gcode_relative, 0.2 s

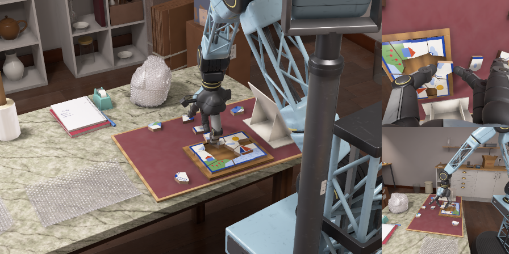R 639 -68 823, 7 -2 -100, 95 -30 7, 39, tips 0 -33 176, 30 113 167, 0 29 178, -30 109 169. Base. Camera -690 913 1878, 70 -48 -53, -57 -82 -2

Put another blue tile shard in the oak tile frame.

G91 G1 X-13.1 Y11.7 Z-1.9 A0.0 B-0.2 C-2.3 S23.8
M100 (index) 0.0 -1.2 1.2
M100 (ring) 0.0 -2.7 1.8
